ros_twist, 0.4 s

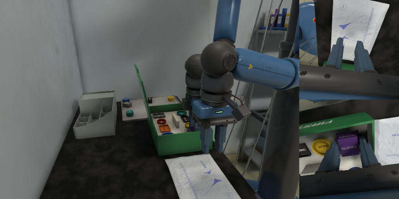R 336 85 65, 0 1 -100, 1 100 1, 40. L 367 282 122, 0 0 -100, 100 -2 0, 26. Base. Camera 581 717 432, -13 -93 -35, -99 16 -5

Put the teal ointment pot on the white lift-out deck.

right_twist: {linear: {x: 0.003, y: -0.033, z: 0.074}, angular: {x: 0.00, y: 0.00, z: 0.00}}
right_gripper: {position: 0.040}
left_twist: {linear: {x: 0.000, y: 0.000, z: 0.000}, angular: {x: 0.00, y: 0.00, z: 0.00}}
left_gripper: {position: 0.026}
cmd_vel: {linear: {x: 0.000, y: 0.000}, angular: {z: 0.000}}
